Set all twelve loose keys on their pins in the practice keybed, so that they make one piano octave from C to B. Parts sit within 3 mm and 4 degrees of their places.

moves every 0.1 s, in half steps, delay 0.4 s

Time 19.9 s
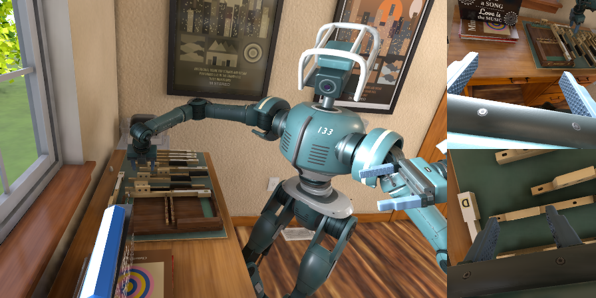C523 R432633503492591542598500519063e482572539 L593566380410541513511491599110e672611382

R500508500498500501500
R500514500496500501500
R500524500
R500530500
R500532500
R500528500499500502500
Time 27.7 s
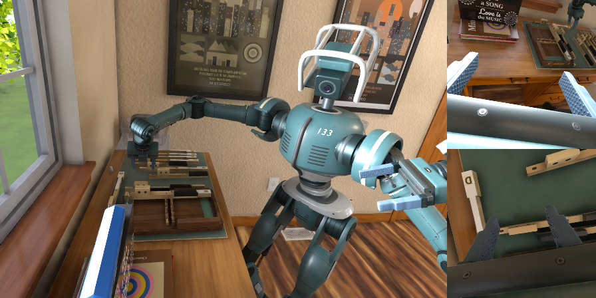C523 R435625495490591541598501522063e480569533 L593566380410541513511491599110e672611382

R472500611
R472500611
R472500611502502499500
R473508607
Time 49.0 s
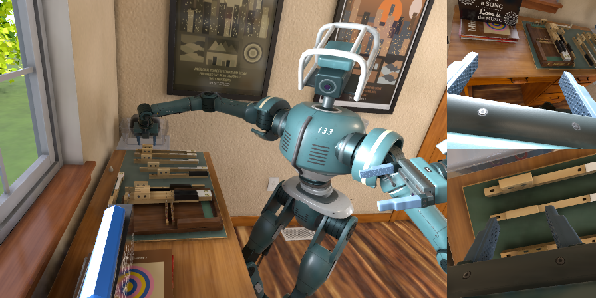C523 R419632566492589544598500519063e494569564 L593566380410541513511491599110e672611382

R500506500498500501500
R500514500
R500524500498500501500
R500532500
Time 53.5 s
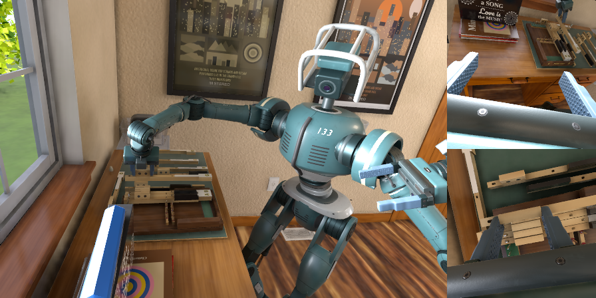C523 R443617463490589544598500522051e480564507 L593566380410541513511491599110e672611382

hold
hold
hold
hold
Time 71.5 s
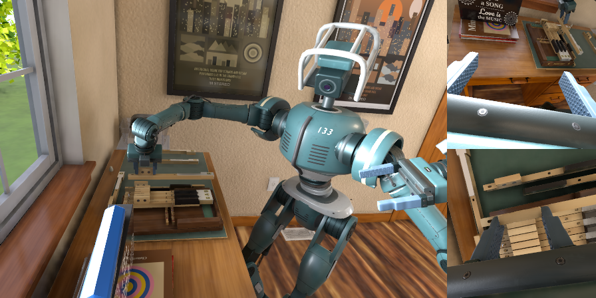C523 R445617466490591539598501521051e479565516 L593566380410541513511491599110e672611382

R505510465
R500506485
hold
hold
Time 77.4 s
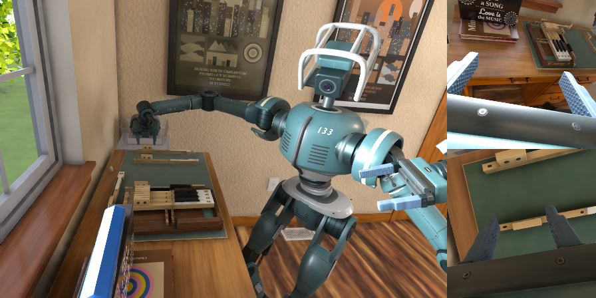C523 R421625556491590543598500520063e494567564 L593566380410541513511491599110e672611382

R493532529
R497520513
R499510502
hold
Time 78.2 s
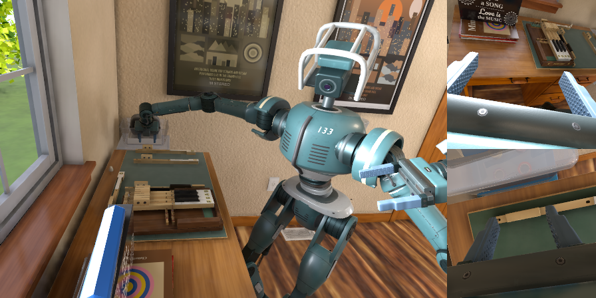C523 R416633579491589545598500520063e494569565 L593566380410541513511491599110e672611383

R501524502498500501500
R500532500498500501500
R500532500
R500528500
R500520500
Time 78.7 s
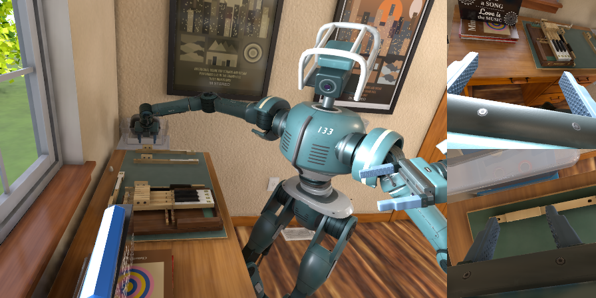C523 R416635578491589544598500520063e494569565 L593566380410541513511491599110e672611383

R500512500
hold
hold
R500500500500500500477
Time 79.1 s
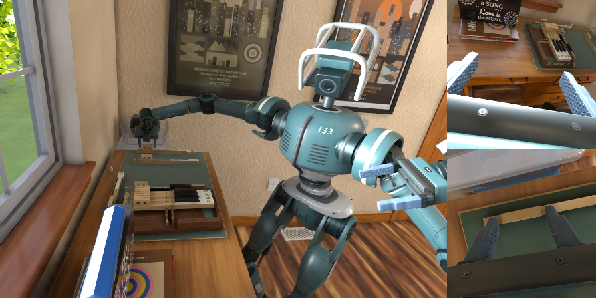C523 R416641578491590543598501519063e493571563 L593566380410541513511491599110e672611383

hold
hold
hold
hold
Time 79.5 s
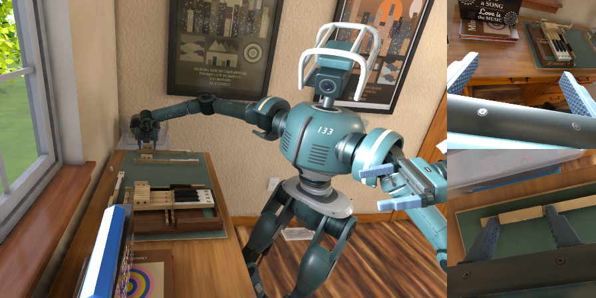C523 R416643578491590543598501520063e493571563 L593566380410541513511491599110e672611383

hold
hold
hold
R500488500
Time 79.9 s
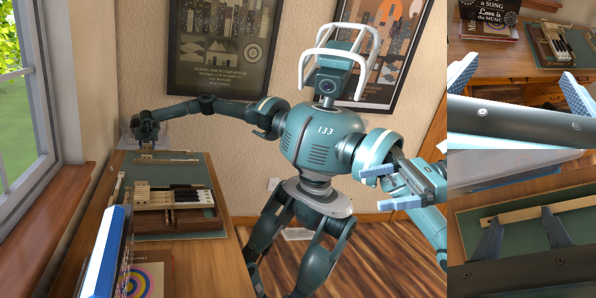C523 R416643578491590543598501519051e493571563 L593566380410541513511491599110e672611383

R500472500
R501446498
R502424491
R506412476
R509416456
R515434434
R520456414
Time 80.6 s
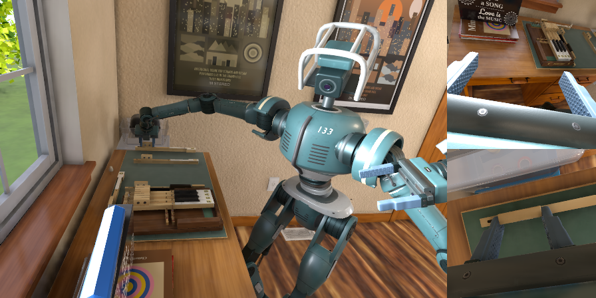C523 R416637578490590543598501520051e494570564 L593566380410541513511491599110e672611383

R524478400
R525492394
R526500391499498498500e481492474 Le502500499
R526502391
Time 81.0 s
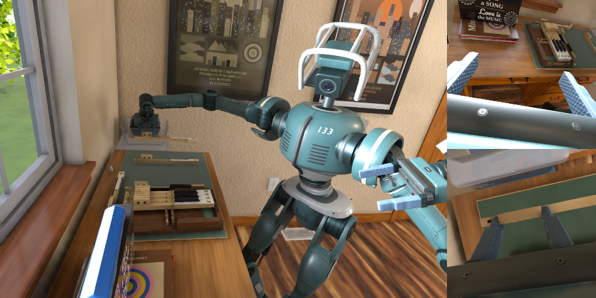C523 R418620570490590543598501520051e496567567 L593566380410541513511491599110e672611383

R526500391
R526502391
R526502391
R526500391500498500500
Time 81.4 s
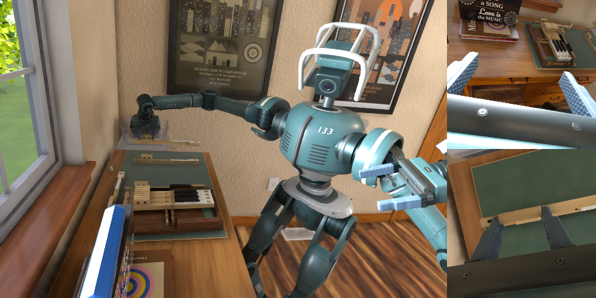C523 R423618549490589544598501520051e493566563 L593566380410541513511491599110e672611383

R526500391
R524500392
R524500392e476490426
R524500392e479492425
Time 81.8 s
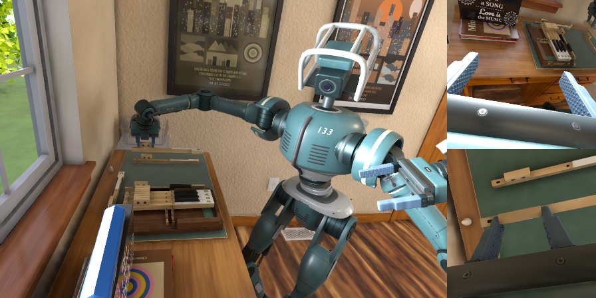C523 R428618526490590543598501520051e488565555 L593566380410541513511491599110e672611382

R526498391500498500500
R526500391
R526500391
R524500392
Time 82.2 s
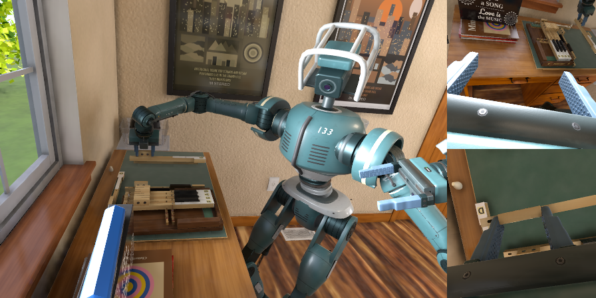C523 R434618503490590543598501521051e482565541 L593566380410541513511491599110e672611383

R524500392500498500500
R526500391
R527500393
R525502396
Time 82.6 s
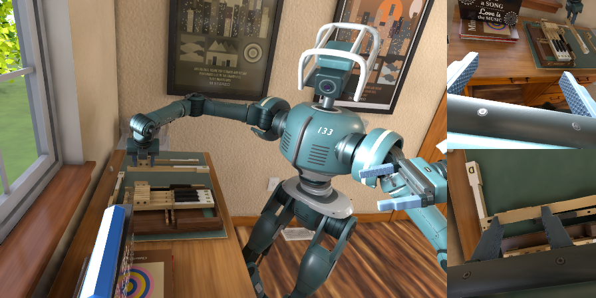C523 R439618481490589543598501522051e479565523 L593566380410541513511491599110e672611382

R520508407
R517512425
R511512449
R508510469
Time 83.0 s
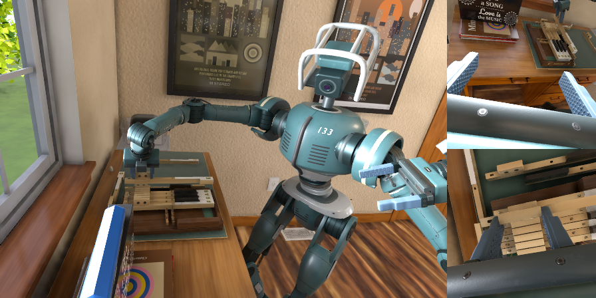C523 R444618458489589544597501522051e481566503 L593566380410541513511491599110e672611382

R504506484
R501502496500498500500
hold
hold
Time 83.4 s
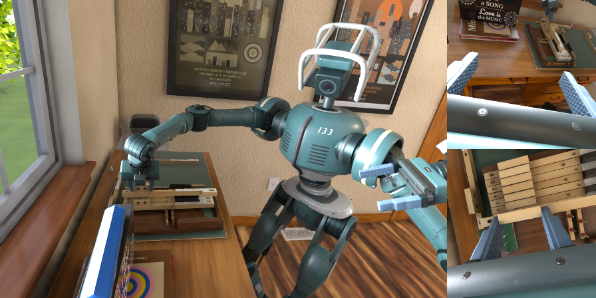C523 R448620442490589544597501522051e486567486 L593566380410541513511491599110e672611382

R501504502
R499512502
R499520502
R499522502
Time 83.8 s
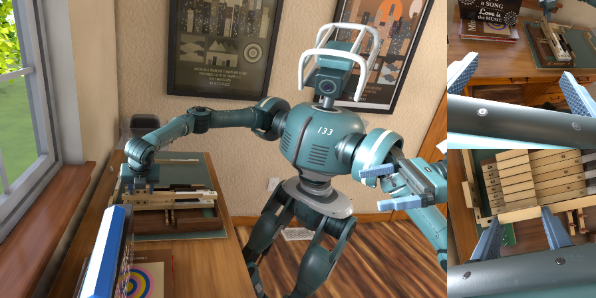C523 R448621440489589543597501523051e487568484 L593566380410541513511491599110e672611382

R501522502
R501520502
R500520500
R500518500
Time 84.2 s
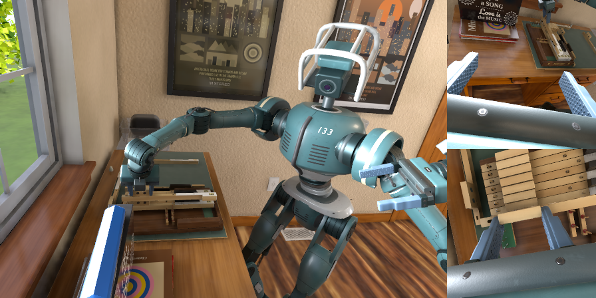C523 R448623441489589543597501523051e487569484 L593566380410541513511491599110e672611382

R500520500
R500524500
R500526500
R500524500
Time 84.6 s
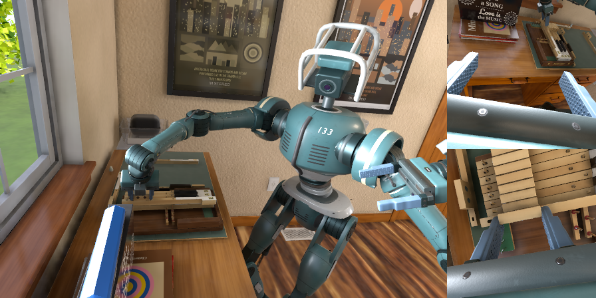C523 R448627441489589543597501523051e487571484 L593566380410541513511491599110e672611382

R499518498
R501512498
R502506499
hold
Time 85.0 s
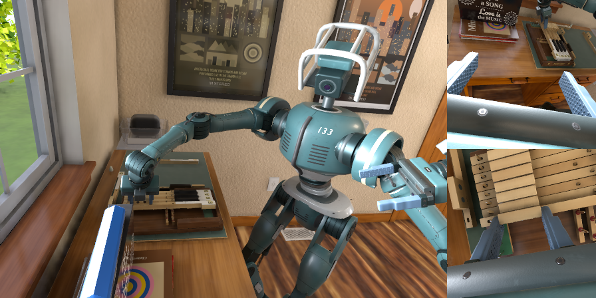C523 R448632441489589543597501523051e488573484 L593566380410541513511491599110e672611382

hold
R500502500498500501512
hold
hold
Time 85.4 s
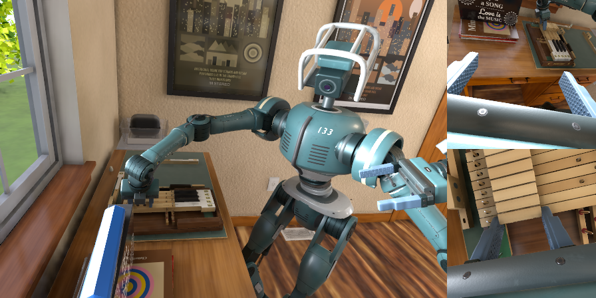C523 R448634441489589544597500523051e488575483 L593566380410541513511491599110e672611382

R500500500
hold
hold
R500488500
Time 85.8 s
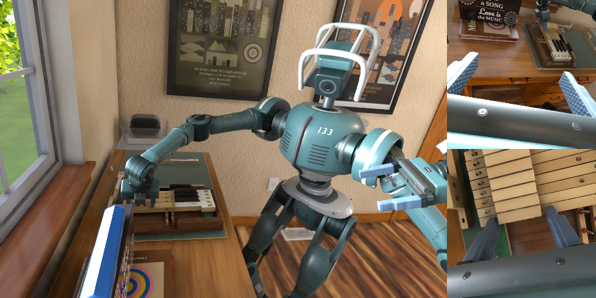C523 R448635441489590543597501523063e488575483 L593566380410541513511491599110e672611382

R500474500
R500458500
R501452502500496500500
R506464507500486500500
R512482515500474500500
R521496525499458498500
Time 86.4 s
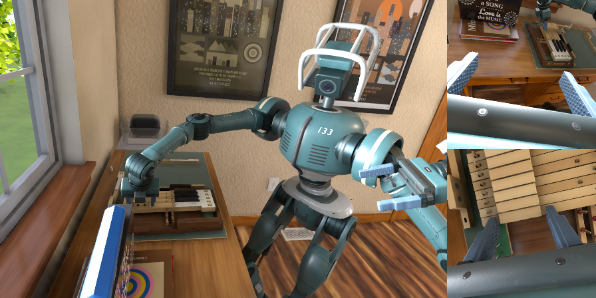C523 R448632441489590543597501523063e488574484 L593566380410541513511491599110e672611382

R528500534499442498500
R536502540499430498500
R541500543499422496500e478484601
R543500544499418496500e487484605
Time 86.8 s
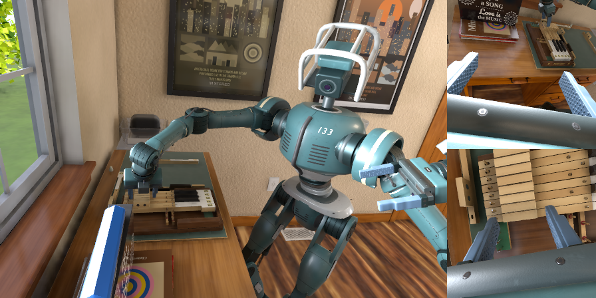C523 R450625442485590542595501532063e485569489 L593566380410541513511491599110e672611382

R544500546499418496500e494486601
R542502547499420496500e501494603
R541500545498420494500e509496608
R541500545500418494500e517498607
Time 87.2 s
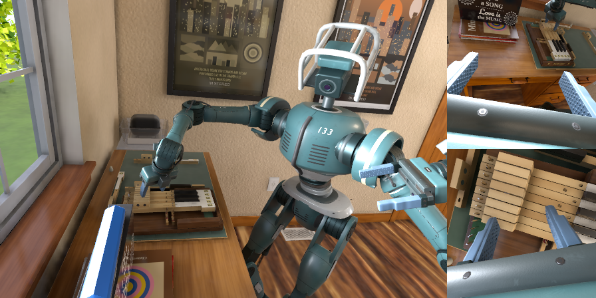C523 R456625450468590530569501572063e480567508 L593566380410541513511491599110e672611383

R541500545501418496500e525500605
R541500545501418498500e533504605
R541498545501418496500e542506607
R541502545501418496500e551508602
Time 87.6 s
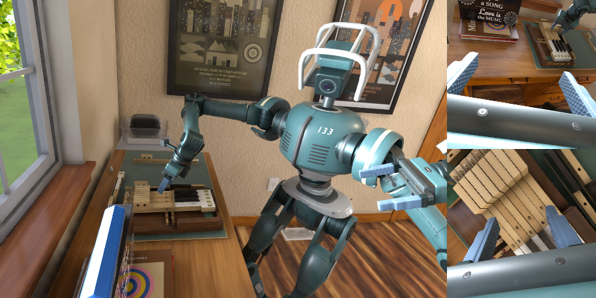C523 R464625459459591507518501598063e480565530 L593566380410541513511491599110e672611383

R541502545501418498500e557508596
R541500545501418498500e559508587
R539498545501418498500
R539500545501418498500
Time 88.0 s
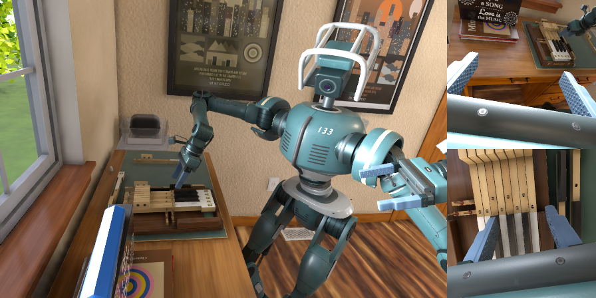C523 R473625469464592484460500592063e486566552 L593566380410541513511491599110e672611383

R539502545502418499500
R538508541502422499500
R535516538502428499500
R527530532502442499500
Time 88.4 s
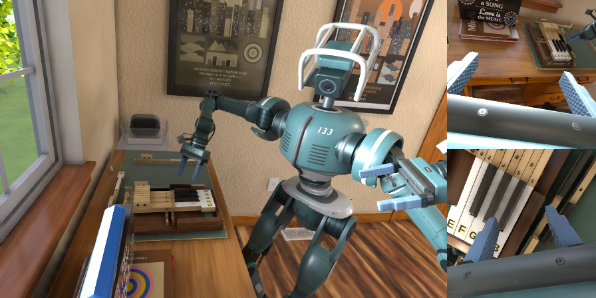C523 R481625478479592468416500554063e499567571 L593566380410541513511491599110e672611383

R519538526502456499500
R512534513500474500500
R506524507500488500500
hold
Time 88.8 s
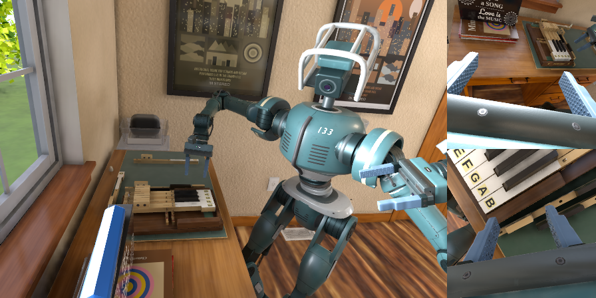C523 R489627487499593463400500503063e508568580 L593566380410541513511491599110e672611383

hold
hold
R498508501501500502500
R499516502
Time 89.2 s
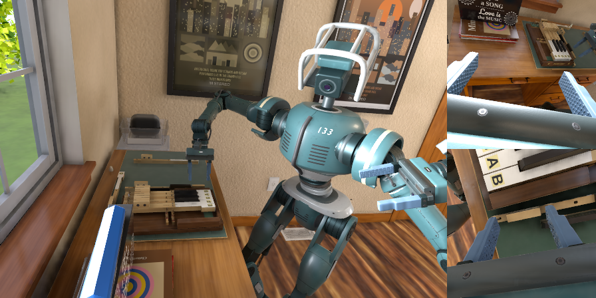C523 R492633490507593464402500481063e510568581 L593566380410541513511491599110e672611383

R499526502
R499532502
R501532502
R501528502
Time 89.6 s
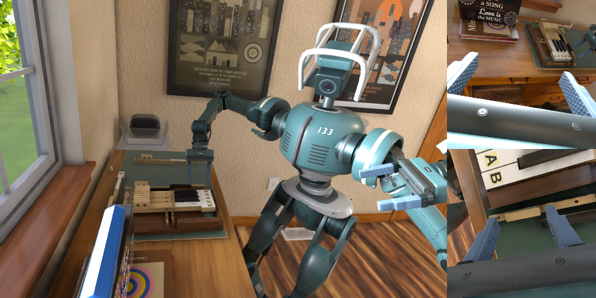C523 R492635491507593465402500481063e510568581 L593566380410541513511491599110e672611383

R500520500
R500512500
hold
hold
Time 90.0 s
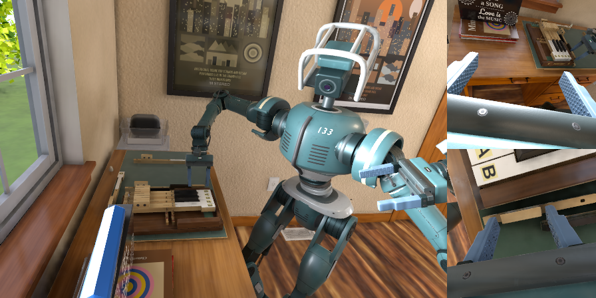C523 R492641491507593465402500481063e509568580 L593566380410541513511491599110e672611383

R500500500500500500477
hold
hold
hold
hold
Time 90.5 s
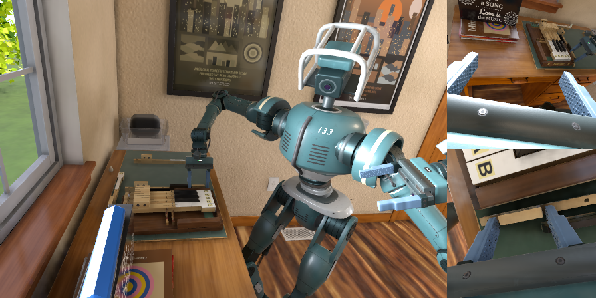C523 R492643491506593465402500481063e508568579 L593566380410541513511491599110e672611383

hold
hold
hold
R500488500
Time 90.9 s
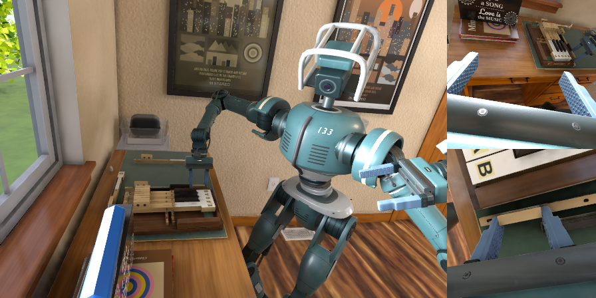C523 R492643491506593465402500481051e508568579 L593566380410541513511491599110e672611383

R500470500
R498444499e515504510
R497422497500502500500e518506512
R494412491500510500500e510504506
R490414486500520500500e498500499
R483436478500534500500
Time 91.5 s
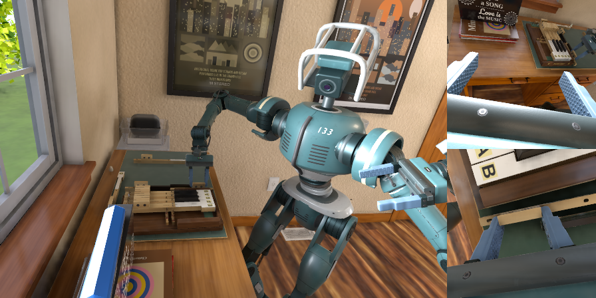C523 R492639491507593465402500481051e509568580 L593566380410541513511491599110e672611383

R478458471502546499500
R472480464500558500500
R469494461501564502500
R468500459501566502500
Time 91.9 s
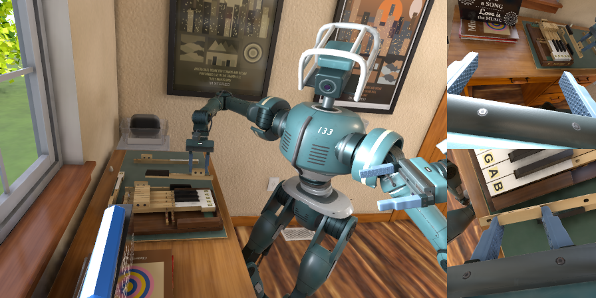C523 R490622489503593464400500491051e510569581 L593566380410541513511491599110e672611382

R468500459500566500500
R469500461500566500500
R469500461500566500500e452484437 Le498500501
R468500459500566500500
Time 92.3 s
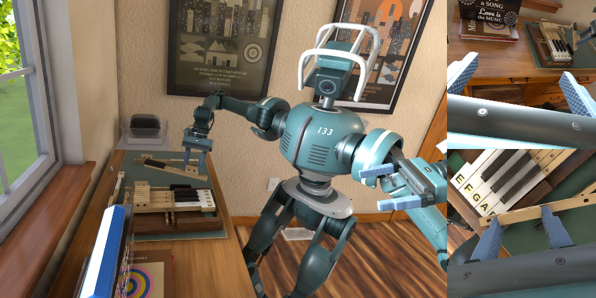C523 R485618482488594467405500532051e504568576 L593566380410541513511491599110e672611382

R468500459501566502500
R469502461501568502500
R469500461500568500500
R469500461500566500500
